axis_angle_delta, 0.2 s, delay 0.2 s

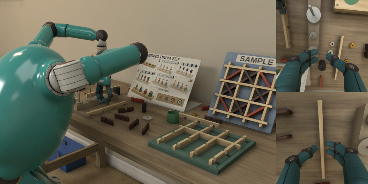R 395 107 839, 0 -1 -100, -22 98 -1, 23, tips 0 -21 146, 12 19 147, -12 19 147. L 488 304 927, 0 1 -100, -23 97 1, 19, tips 0 19 145, 12 -18 146, -12 -18 147. Base. Camera -294 -1208 1320, 54 79 -28, 82 -57 0

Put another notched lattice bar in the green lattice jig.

right position: 2.0 0.4 -3.1; rotation: 0.46 -0.89 0.00 0.2; gripper: 1.1; thumb: 0.0 0.7 -0.1; index: 0.0 -0.7 0.0; middle: 0.0 -0.6 0.0
left position: 0.0 0.0 0.0; gripper: 2.0; thumb: 0.0 0.0 0.0; index: 0.0 0.0 0.0; middle: 0.0 0.0 0.0
